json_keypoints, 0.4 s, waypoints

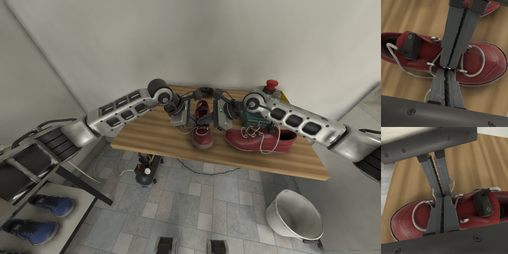R 505 -23 83, 25 73 -64, 94 -2 35, 2. L 510 8 71, 31 -47 -83, -93 2 -36, 4. Base. Camera 121 4 431, 71 3 -71, 5 -100 0
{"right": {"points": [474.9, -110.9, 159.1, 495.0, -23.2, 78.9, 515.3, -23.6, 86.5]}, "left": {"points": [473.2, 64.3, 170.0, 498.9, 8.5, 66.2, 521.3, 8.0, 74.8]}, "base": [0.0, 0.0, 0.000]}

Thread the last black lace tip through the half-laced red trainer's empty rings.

{"right": {"points": [475.0, -110.5, 158.8, 496.0, -22.9, 79.0, 514.8, -23.3, 86.0]}, "left": {"points": [473.3, 64.0, 169.9, 493.7, 8.1, 64.3, 526.4, 7.4, 76.8]}, "base": [0.1, 0.1, 0.000]}
